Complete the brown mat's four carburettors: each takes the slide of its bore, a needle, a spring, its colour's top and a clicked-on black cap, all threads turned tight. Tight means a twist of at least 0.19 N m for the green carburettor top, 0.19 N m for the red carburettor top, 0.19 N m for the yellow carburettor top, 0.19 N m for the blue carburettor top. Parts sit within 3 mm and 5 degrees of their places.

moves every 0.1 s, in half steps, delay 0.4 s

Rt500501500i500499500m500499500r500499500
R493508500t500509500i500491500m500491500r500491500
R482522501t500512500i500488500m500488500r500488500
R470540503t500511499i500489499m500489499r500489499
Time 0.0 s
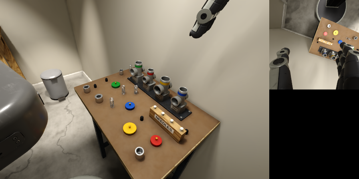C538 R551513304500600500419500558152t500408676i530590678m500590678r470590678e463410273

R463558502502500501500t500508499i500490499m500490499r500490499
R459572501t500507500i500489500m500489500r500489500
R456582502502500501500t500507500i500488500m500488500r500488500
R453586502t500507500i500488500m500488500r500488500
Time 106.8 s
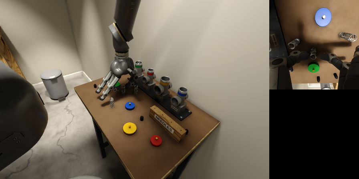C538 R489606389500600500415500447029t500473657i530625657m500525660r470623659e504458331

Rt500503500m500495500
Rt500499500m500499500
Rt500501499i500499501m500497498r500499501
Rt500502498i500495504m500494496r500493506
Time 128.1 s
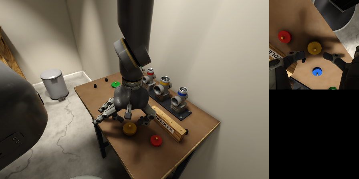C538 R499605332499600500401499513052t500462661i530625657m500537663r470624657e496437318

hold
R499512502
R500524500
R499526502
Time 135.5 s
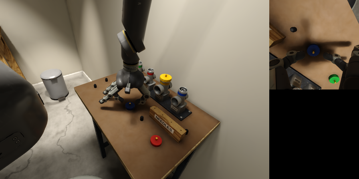C538 R498608364498600500401498514052t500462661i530622659m500537663r470625657e503449324

hold
hold
Rt500508497i500502498m500491497
Rt500502499m500497499
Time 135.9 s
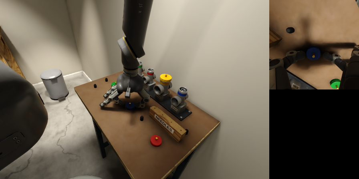C538 R498612364498600501401498513052t500462661i530622659m500537663r470625657e503451327

Rt500503499i500500499m500494499r500496504
Rt500504499i500503497m500496499r500501500
Rt500498500m500496498r500500499
Rt500501499i500503498m500493497r500499501
Rt500503500i500505495m500497500r500501499
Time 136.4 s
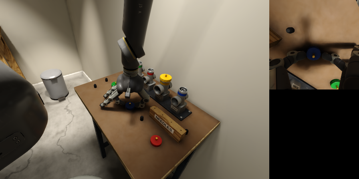C538 R498612364498600501401498513043t500465659i530622660m500532661r470625657e503451327

Rt500504499i500504496m500499500
Rt500506498i500500499m500496499r500500499
Rt500507497i500492506m500491496r500495504
R503488500t500507497i500492506m500489495r500492506
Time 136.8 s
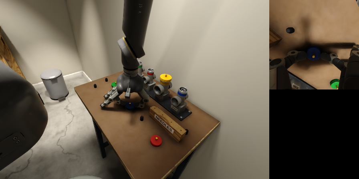C538 R498612364498600501401498513037t500466658i530621661m500527659r470621660e503451327

R506468499t500508497i500492506m500488495r500493505
R524446498i500492505r500495503
R551432496500498500500i500492505r500499501
R575428494500496500500i500492505r500501499
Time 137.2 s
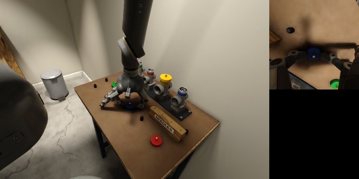C538 R498612364498600501401498513036t500468658i530621660m500527660r470618663e503451327

R590432493i500493504
R596438493498498499500i500494504
R600442493498496499500i500494504
R600444493500496500500
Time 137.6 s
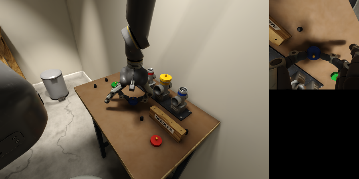C538 R504601364499600501401499513036t500468658i530611667m500527660r470606672e504445317

R600444493500496500500i500494504r500505497
R598450494i500493504
R598460494500498497500
R581480496500498497500
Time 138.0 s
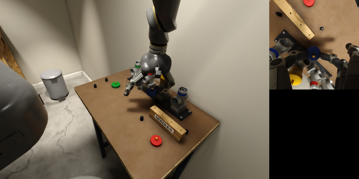C538 R524587362499600500400499510036t500468658i530603671m500527660r470603673e508441302

R552508497
R527520498
hold
hold
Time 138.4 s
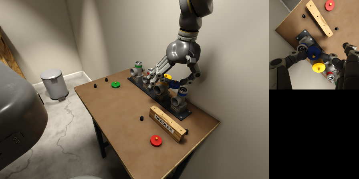C538 R546576361499600500400499508036t500468658i530596676m500527660r470607671e511443295

hold
hold
R500510500
R500518500500498503500
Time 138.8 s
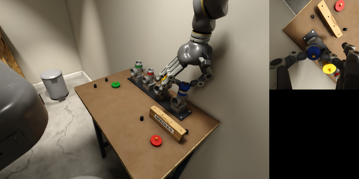C538 R554578361499600500400499507036t500468658i530595676m500527660r470608671e514447295

R500520500
R500516500
hold
hold
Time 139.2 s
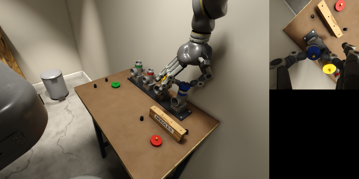C538 R554579361500600500400500507036t500468658i530595676m500527660r470608671e514447295

hold
R500502500t500504499m500494498
Rt500499500m500499500
Rt500498500m500501500
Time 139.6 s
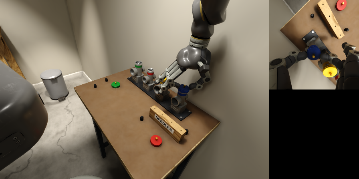C538 R554582361499600500400499506036t500468659i530595676m500527660r470608671e515449296

Rt500497500m500503500
Rt500495500m500505500
Rt500493502i500508496m500509503r500505497
Rt500495502i500517491m500507503r500511492
Ri500517490
Rt500499501i500516490r500506495
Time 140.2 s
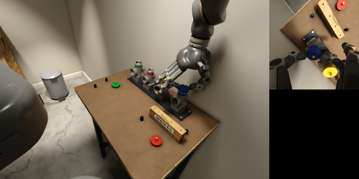C538 R554582361499600500400499506039t500466658i530595676m500529660r470608671e515449296

Ri500511491r500505495
R498488499500502500500i500512491r500507494e499496492
R496466495i500508493r500508493
R483458477500504500500
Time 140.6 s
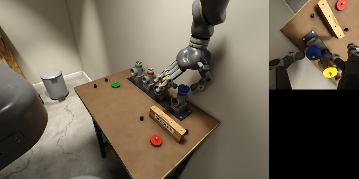C538 R554582361499600500400499506052t500461660i530611668m500536663r470616664e515449296

R460468450500506500500
R447492427500508500500i500501499
R440520417499510502500
R438542416499510502500
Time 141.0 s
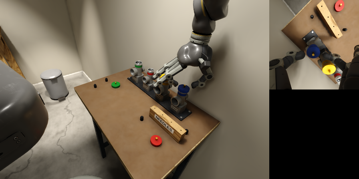C538 R553577360499600500400499507052t500461661i530623658m500536663r470623658e514448294

R437550417499512502500
R439554418502512501500
R442560421502512501500
R449568431499510502500
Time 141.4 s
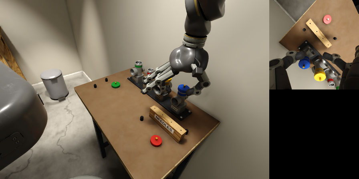C538 R541578344499600500401499514052t500461661i530624657m500536663r470624657e508438286

R460576447499508502500
R472574464499506502500
R486560482500504500500e526534535
R495536494e516522525
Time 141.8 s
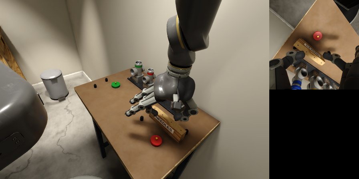C538 R529591326499600501403498523052t500461661i530624657m500536663r470624657e506435282

R498514499e506510512
hold
hold
hold
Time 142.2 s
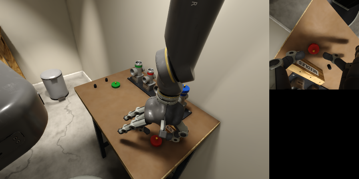C538 R524605319498600501404498527052t500461661i530624657m500536663r470624657e511442288

hold
R500512500
R500524500
R500528503
R500524500
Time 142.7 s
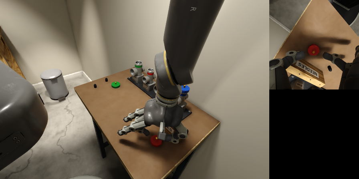C538 R524606319498600501404498527052t500461661i530624657m500536663r470624657e512443290

R500512500
hold
hold
Rt500505497m500496497
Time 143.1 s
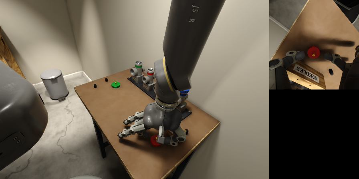C538 R524611320498600501404498527052t500461661i530624657m500536663r470624657e514446293

Rt500513497m500488497
Rt500502499i500499501m500497499r500499501
Rt500500499i500501500m500499499r500501500
Rt500505500m500495500
Rt500497501i500499501m500495498r500499501
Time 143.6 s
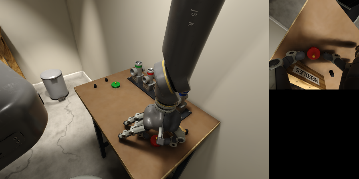C538 R524612319498600501404498527044t500465659i530624657m500532661r470624657e514447295

Rt500503498i500496504m500488497r500496504
Rt500502499i500501499m500499500r500501499
Rt500505498i500501499m500498499r500501499
Rt500507498i500498502m500494498r500498502
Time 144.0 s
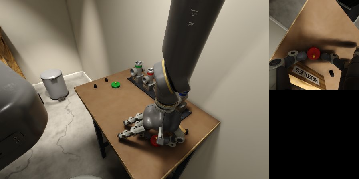C538 R524612319498600501404498527037t500468658i530624657m500528660r470625657e514447295

R500496500t500508498i500493506m500490496r500493506
R499478502i500492506r500493506
R500456507t500508497i500492506m500488495r500492506
R501434528i500492506r500491506
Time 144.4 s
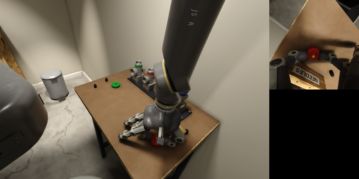C538 R524612319498600501404498527033t500469658i530623658m500525659r470623658e514447295

R500422553500498500500i500492505r500493505
R501430578i500492505r500492505
R501442598499498502500i500494504r500492505
R501454608500498500500i500493504r500494504
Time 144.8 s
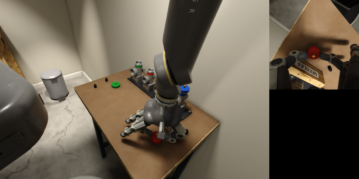C538 R524605321499600501404498527033t500469659i530614666m500526660r470614666e512444291

R501462611500498500500r500495503
R501464611500496500500i500497502
R501464611i500497501r500499500
R501466608500498500500r500499500
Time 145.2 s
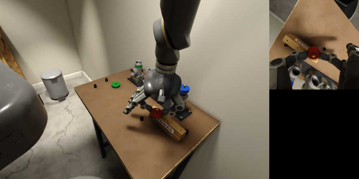C538 R524589342499600501403499525033t500469659i530605672m500525660r470604672e506436293

R501464611501498498500
R501466611501496498500i500497501r500497501
R501468611i500496502r500496502
R500476606500498500500
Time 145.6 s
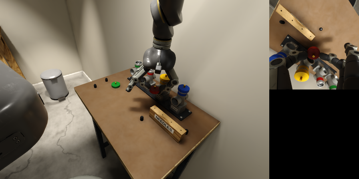C538 R524582363499600500403499523033t500469659i530600674m500525660r470601674e505438300

R502488597r500496502
R501510568501498498500e507536543
R501524538
R502518514
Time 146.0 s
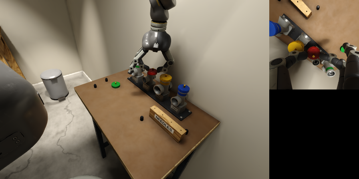C538 R524575388499600500402499521033t500469659i530596676m500525660r470598675e504442313

R502506501
hold
hold
hold
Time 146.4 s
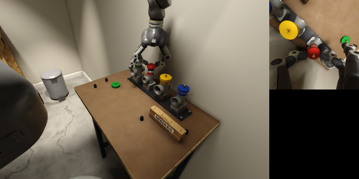C538 R524578401499600500402499520033t500469659i530595676m500525660r470595676e505450323

hold
R500510500
R500518500503500500500
R500520500
R500514500
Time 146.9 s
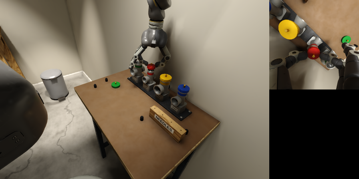C538 R524578401500600500402500520033t500469659i530595676m500525660r470595676e505450323

R500508500
hold
hold
Rt500504499m500494498
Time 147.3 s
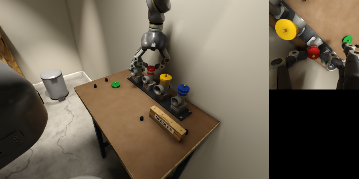C538 R524581401500600501402499520033t500469659i530595676m500525660r470595676e506452323

Rt500499500m500499500
Rt500498500m500501500
Rt500497500m500503500
Rt500495500m500505500
Rt500493501i500508496m500510502r500508496
Rt500494502i500517491m500509503r500517491
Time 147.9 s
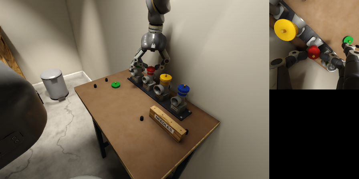C538 R524582401500600502402500520033t500469658i530595676m500525660r470595676e506452324

Ri500519489r500519489
Rt500498502i500516489r500515490
Ri500511491m500501501
R497488500i500511491r500506495
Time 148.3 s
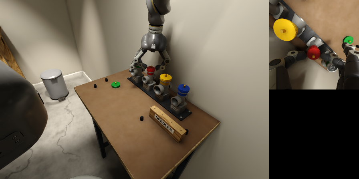C538 R524582401500600501402500520042t500465658i530596676m500530660r470596676e506452324

R494466501500498500500r500506495
R475456503500494500500
R440462507499490502500i500502498
R410482512497486500500r500505496
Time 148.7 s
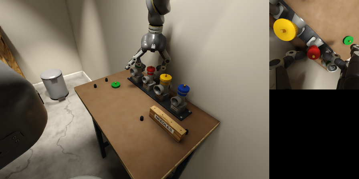C538 R524582401500600502402500520052t500461661i530616664m500536663r470613666e506452324

R396510514498484499500
R394532515499482502500r500505496
R395544513499480502500r500505496
R403554512499480502500r500505496e486524542
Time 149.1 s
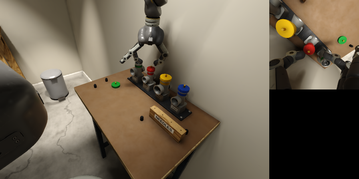C538 R517574401499600502401499516052t500461661i530624658m500537663r470615665e503446322

R410568512500482503500r500505495
R430580510500484503500
R451588505500484500500r500504496
R469580504500488500500
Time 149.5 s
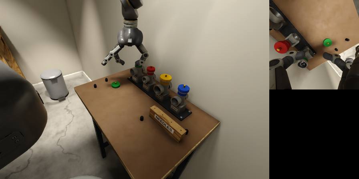C538 R495580404499600500400499502052t500461661i530624657m500537663r470619662e496445330

R484562501502492501500r500505496
R498538499r500505496
R501514498
R500502500r500501499
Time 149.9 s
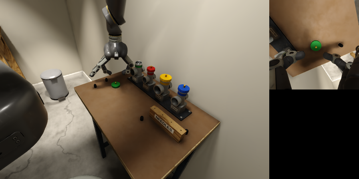C538 R479597406499600499401499489052t500461661i530624657m500537663r470620661e494455341

Rr500501499
hold
R502506501
R500518500
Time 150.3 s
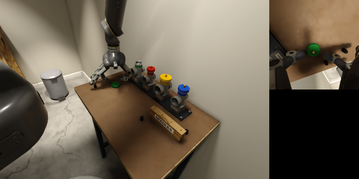C538 R477606406498600500401498486052t500461661i530624657m500537663r470624658e494461345

R500526500
R500526500
R500518500
hold
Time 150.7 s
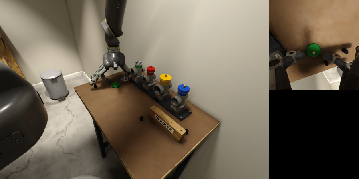C538 R477607407498600500401498486052t500461661i530624657m500537663r470623658e494461345

hold
hold
Rt500505497m500495497
hold
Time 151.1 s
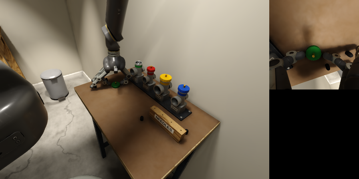C538 R477612407498600500401498486052t500461661i530624657m500537663r470623658e494465347

R500500497
Rm500497499
Rm500496500
R500500500t500501500m500496500
Rt500499501i500499501m500497499r500501499
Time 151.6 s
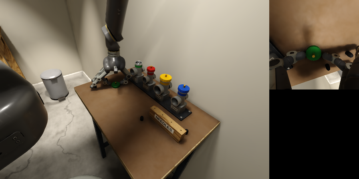C538 R477612407498600500401498486046t500464659i530624657m500533661r470623658e494465348

Rt500501500i500496504m500495498r500499501
R500488500i500494505m500496498r500497503
R500466500t500504498i500493506m500493498r500496503
R504438501t500505498i500492506m500493498r500495504
R511414506t500506498i500492506m500492498r500495504
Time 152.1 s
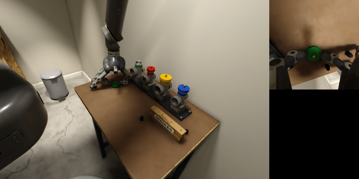C538 R477612406498600500401498486041t500465658i530624657m500530660r470623659e494465347

R524402511i500492506m500491497r500492506
R540400517498500499500t500507497i500492505m500490496e507456458
R561412526i500492505m500489496r500494504
R582434534t500508497i500493504m500488496r500494504
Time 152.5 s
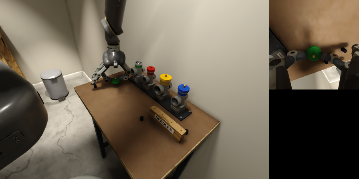C538 R478599407498600500401499486041t500465658i530615665m500529660r470617663e494456342

R591456539500500500500i500492504m500487495r500494504
R591474542i500493504r500493504
R579488535i500493504
R556502525i500494503r500496502
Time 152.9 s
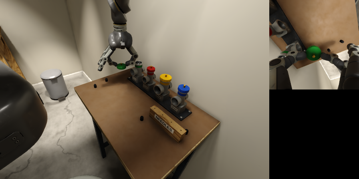C538 R490580412499600500401499486041t500465658i530606671m500530661r470610669e496450335

R532508514r500495502
R512504504500500497500
Rr500495502
Rr500495502
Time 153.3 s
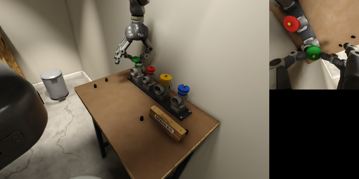C538 R506577419499600500401499486041t500465659i530598675m500529661r470603673e499455335

hold
R500506500502500501500
R500514500503500502500
R500518500
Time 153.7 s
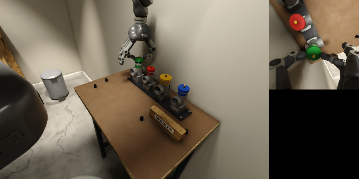C538 R509578420500600500401500486041t500465659i530595676m500529661r470597675e500457337

R500516500
R500512500
R500506500
hold
